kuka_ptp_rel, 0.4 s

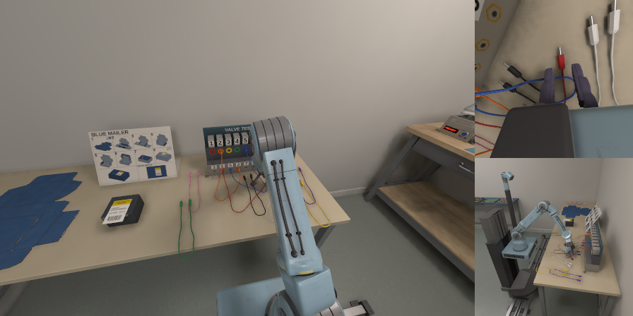R joints -8 40 -17 107 -20 16 48, 624 -91 54, 34 -27 -90, -64 -77 -1, 26. Torso joints 470. Base. Camera 25 170 671, 78 -14 -61, -17 -99 0

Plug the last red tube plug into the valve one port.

PTP_REL {A1 -1.77, A2 4.52, A3 -2.73, A4 -0.75, A5 2.62, A6 -2.58, A7 4.58}
